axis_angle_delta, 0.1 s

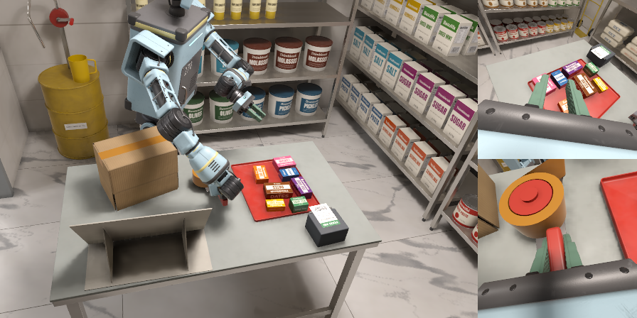R 351 -418 44, -45 62 -64, 80 60 1, 22. L 461 -144 254, 87 -16 -47, -19 -98 -2, 31. Base. Camera 681 -1559 1124, -16 77 -61, 96 26 6

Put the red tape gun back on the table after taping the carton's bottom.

right position: 0.0 0.1 -1.9; rotation: 0.44 0.90 -0.04 0.4; gripper: 0.0
left position: 0.0 0.0 0.0
base: 0.0 0.0 0.0
